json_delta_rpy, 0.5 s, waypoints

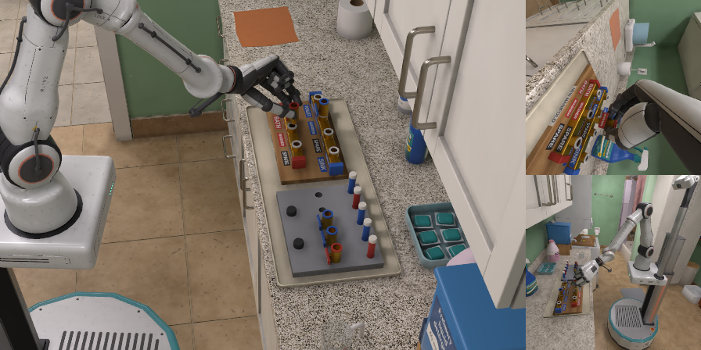R 607 340 134, 78 -10 -62, 12 99 -1, 17, tips 22 47 176, 33 86 178, 9 85 178, -14 61 79, -31 60 72. Camera 586 -1113 1352, -2 71 -71, 100 3 0

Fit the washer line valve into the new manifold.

{"arm": {"position": {"x": -2.6, "y": 11.7, "z": -10.8}, "rotation": {"roll": 0.4, "pitch": -0.2, "yaw": 0.4}, "grip": 0.02, "thumb": {"thumb_x": 1.1, "thumb_y": 21.5, "thumb_z": -6.9}, "index": {"index_x": -1.6, "index_y": -10.1, "index_z": -3.2}, "middle": {"middle_x": -0.5, "middle_y": -10.1, "middle_z": -4.1}, "ring": {"ring_x": -0.2, "ring_y": 0.3, "ring_z": -0.5}, "little": {"little_x": 0.5, "little_y": 0.0, "little_z": 0.1}}}
